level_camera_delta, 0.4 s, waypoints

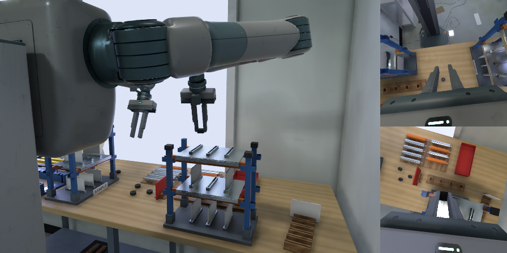R 43 181 1028, 9 95 30, 97 -1 -26, 24. L -248 233 1156, -16 90 -40, -94 -1 35, 30. Base. Camera 1342, 0 17 99, 100 0 0

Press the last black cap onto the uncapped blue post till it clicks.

R421506498500512501476 L499500500 B500500500
